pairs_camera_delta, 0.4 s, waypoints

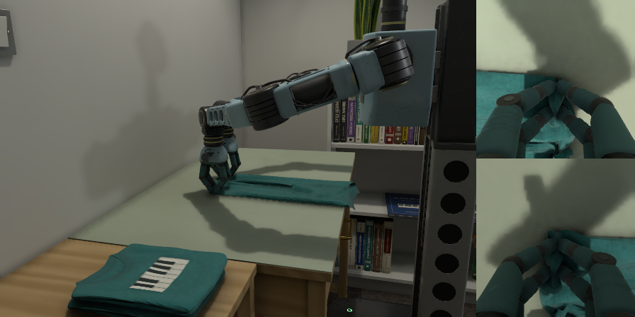R -40 55 1387, 3 97 25, 95 4 -29, 0, tips 19 -6 132, 19 10 132, -19 7 131, -19 -12 131. L -71 88 1262, 3 97 25, -96 -4 26, 0, tips 19 8 132, 19 -8 132, -19 -9 131, -19 8 132. Base. Camera 413, -3 -97 -25

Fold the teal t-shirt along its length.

R: position x=+29 y=-28 z=-17 rotation rx=-0.2 ry=+0.2 rz=-0.3 thumb thumb_x=+0 thumb_y=+31 thumb_z=-21 index index_x=+0 index_y=-42 index_z=-33 middle middle_x=+0 middle_y=-37 middle_z=-29 ring ring_x=+0 ring_y=+40 ring_z=-29 | L: position x=+19 y=-27 z=-17 rotation rx=+0.0 ry=+0.1 rz=-0.4 thumb thumb_x=+0 thumb_y=-30 thumb_z=-19 index index_x=+0 index_y=+42 index_z=-33 middle middle_x=+0 middle_y=+38 middle_z=-30 ring ring_x=+0 ring_y=-41 ring_z=-33 | base forward=+0 left=+0 turn_left=+0.0
